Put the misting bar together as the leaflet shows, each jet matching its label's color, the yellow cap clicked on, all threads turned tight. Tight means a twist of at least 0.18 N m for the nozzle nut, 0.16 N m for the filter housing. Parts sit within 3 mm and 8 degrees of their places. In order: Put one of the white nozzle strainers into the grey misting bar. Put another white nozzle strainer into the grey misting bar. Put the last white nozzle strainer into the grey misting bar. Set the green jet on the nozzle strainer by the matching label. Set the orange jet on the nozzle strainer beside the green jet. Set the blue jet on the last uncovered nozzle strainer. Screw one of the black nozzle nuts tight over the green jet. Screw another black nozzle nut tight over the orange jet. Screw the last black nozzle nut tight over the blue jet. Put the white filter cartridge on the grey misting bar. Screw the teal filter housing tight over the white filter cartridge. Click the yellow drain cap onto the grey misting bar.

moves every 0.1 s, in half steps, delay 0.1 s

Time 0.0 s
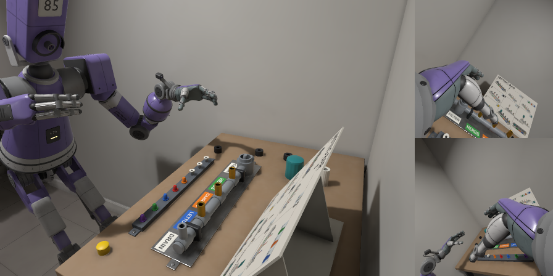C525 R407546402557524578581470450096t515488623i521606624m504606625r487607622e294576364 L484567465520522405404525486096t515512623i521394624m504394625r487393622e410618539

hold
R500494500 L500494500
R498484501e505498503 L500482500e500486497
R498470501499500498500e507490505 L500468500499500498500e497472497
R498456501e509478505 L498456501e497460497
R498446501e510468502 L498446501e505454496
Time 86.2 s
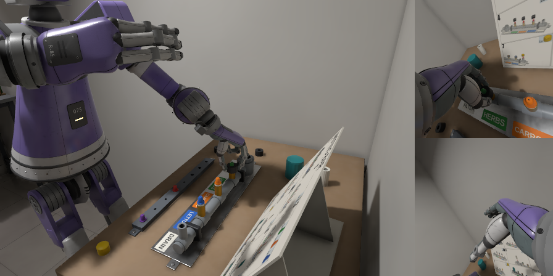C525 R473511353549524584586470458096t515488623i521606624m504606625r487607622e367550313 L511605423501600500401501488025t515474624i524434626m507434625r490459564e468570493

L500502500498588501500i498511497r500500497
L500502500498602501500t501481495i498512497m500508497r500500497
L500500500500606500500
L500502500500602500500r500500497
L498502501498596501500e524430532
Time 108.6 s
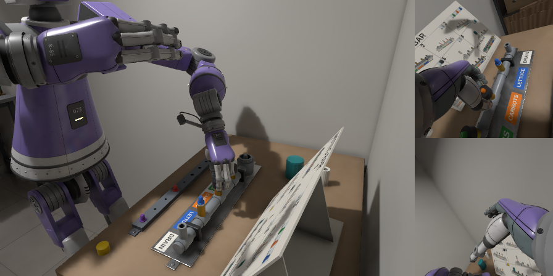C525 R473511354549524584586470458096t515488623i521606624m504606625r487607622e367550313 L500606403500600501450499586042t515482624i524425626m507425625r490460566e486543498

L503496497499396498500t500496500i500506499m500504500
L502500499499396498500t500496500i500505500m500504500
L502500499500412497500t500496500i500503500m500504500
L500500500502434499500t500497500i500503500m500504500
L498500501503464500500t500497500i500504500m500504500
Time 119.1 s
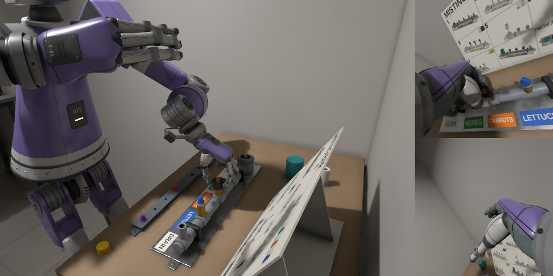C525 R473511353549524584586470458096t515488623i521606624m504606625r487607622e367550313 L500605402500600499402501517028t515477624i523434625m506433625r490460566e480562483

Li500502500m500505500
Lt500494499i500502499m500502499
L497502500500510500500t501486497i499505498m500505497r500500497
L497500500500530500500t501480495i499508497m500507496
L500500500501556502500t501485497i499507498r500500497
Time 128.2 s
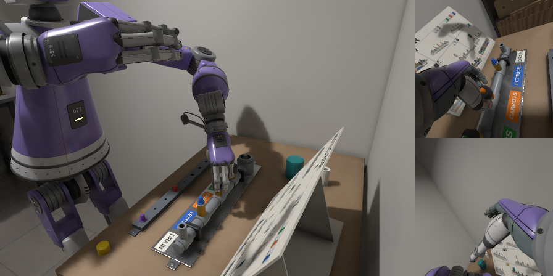C525 R473511354549524584586470458096t515488623i521606624m504606625r487607622e367550313 L500606402500600501462499592042t515481624i524424625m506424625r490460566e486543498

L503500500500398497500t500497500i500504500m500504500
L504498499499394498500t500496500
L502500499499400498500i500504500m500504500
L500500500502418499500t500497500i500504500m500504500
L500502500502442499500t500497500i500504500m500504500
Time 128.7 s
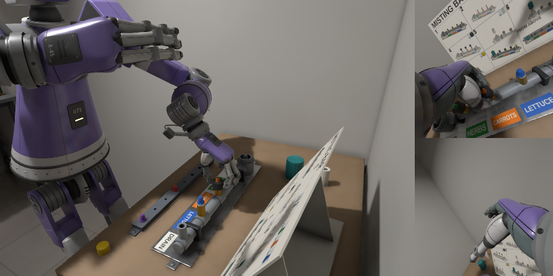C525 R473511353549524584586470458096t515488623i521606624m504606625r487607622e367550312 L500605402500600499404501529033t515478624i524429625m506429625r490460566e482559486

L500502500502472499500t500497500i500504500m500504500
Lt500501500i500504500m500504500
Li500504500m500504500
Li500504500m500504500
L500502500501510502500i499499500m500504500
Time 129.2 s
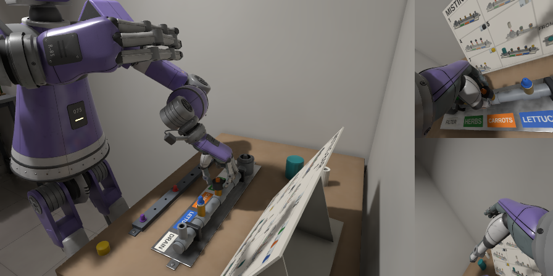C525 R473511354549524584586470458096t515488623i521606624m504606625r487607622e367550313 L500605402501600500401501517028t515478624i524435625m506435625r490460566e481561482

L498502501501530502500t500494499i499502499m500501499
L498502501501556502500t501486497i499506498m500504498r500500497e508464548
L497500500500584500500t501483496i499508498m500506497
L500500500500602500500i499508498r500500497
L498500501500604503500t501484496i499509498m500508497r500500497
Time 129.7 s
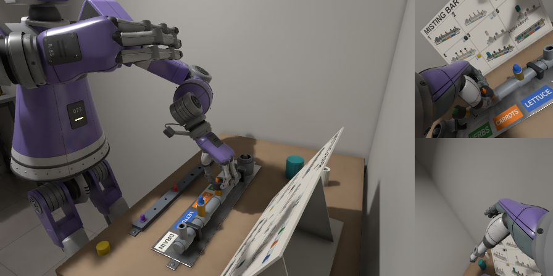C525 R473511354549524584586470458096t515488623i521606624m504606625r487607622e366550313 L500606402501600501427500569024t516474624i524435625m506436624r490460563e483551495

L498500501500600503500t501482495i498510497m500509496r500500497e521434529
L498500501498590501500i498511497r500500497e529426507
L498500501498576501500r500500497e532428489
L501500502500572500500m500509497
L501500502501572502500r500499498
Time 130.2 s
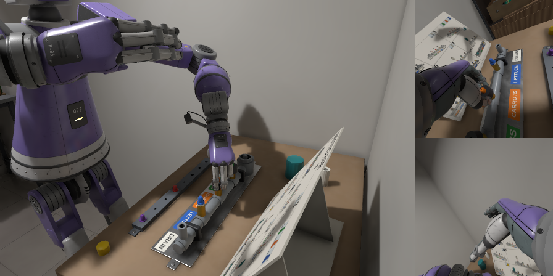C525 R473511353549524584586470458096t515488623i521606624m504606625r487607622e366550313 L500606402501600500499500600024t516474624i524435625m506436624r490460559e490535496

L501500502501572502500
L501500502500576500500
L501500502500590500500t499483496r500499499e515512442
L501500502501598502500
L501500502501596502500
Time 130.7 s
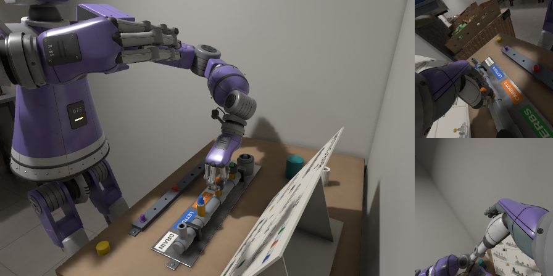C525 R472511354549524584586470458096t515488623i521606624m504606625r487607622e366550313 L500606402501600500568500573024t516473624i524434625m506435625r490458557e493537483

L501500502501584502500r500499499
L501500502503568500500e507496432
L501500502502556499500
L501500502502552499500
L501500502502552499500
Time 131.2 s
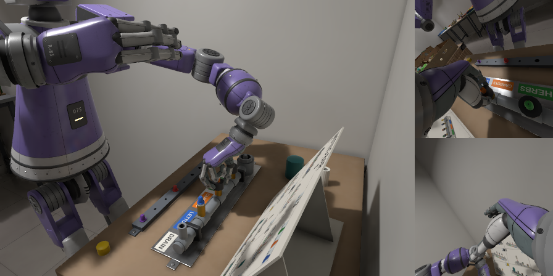C525 R472511354549524584586470458096t515488623i521606624m504606625r487607622e367550313 L500606402500600499598500519024t516474624i524434625m506435625r490457556e495537466

L501500502503552500500
L501500502503552500500e498488450
L501500502502552499500
L503500500502548499500
L504500502502544499500
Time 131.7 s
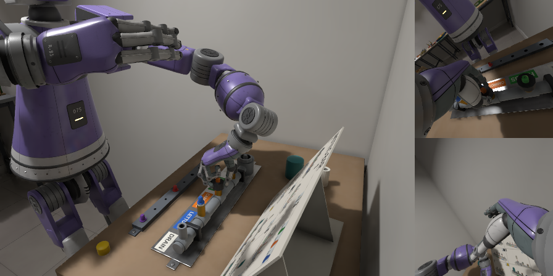C525 R472511353549524584586470458096t515488623i521606624m504606625r487607622e366550313 L500606402500600500596500473024t517473624i524434625m506435625r490457556e494536454

L503500503502542499500e497490471
L503500503500538500500
L504500502500534500500t496484495
L504500502502520499500
hold
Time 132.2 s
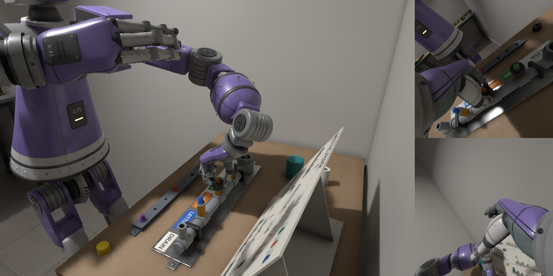C525 R472511353549524584586470458096t515488623i521606624m504606625r487607622e367550313 L500606402500600500584500445023t519473624i523434625m506436625r490457556e493535448

Lt493484495i499512496
hold
L501500502500500500500
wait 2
Lt492484495
L500500500500500500500
hold
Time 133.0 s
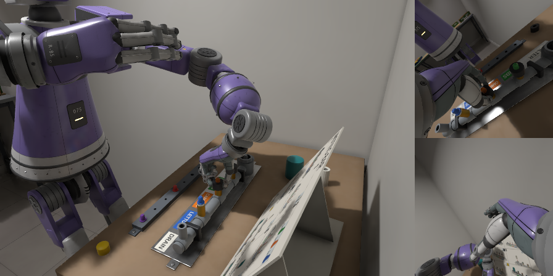C525 R472511353549524584586470458096t515488623i521606624m504606625r487607622e367550313 L500606402499600500584500445023t518474624i524434625m506436625r490457556e493535448

Lt491484495m500508497
hold
Lt493486496i499510498m500507498
L501500502500504500500t497494499i500504499m500503499
L504500502500506497500t501500500i500499500m500499500
Lt501501500
Lt500502500i500499500m501498500
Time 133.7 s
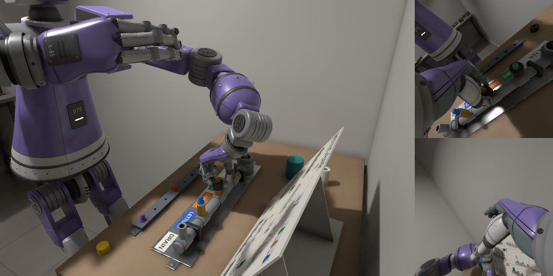C525 R472511353549524584586470458096t515488623i521606624m504606625r487607622e366550313 L500606402500600500583500444026t518475624i524432625m505435625r490457556e493534448

Lt500503500i500498500m501498500
Lt500504500i500496500m501496500
Lt498508500i499491500m500489499r500502505
Lt498506500m500488499r500503506
Lt498504500m500493500r500502507
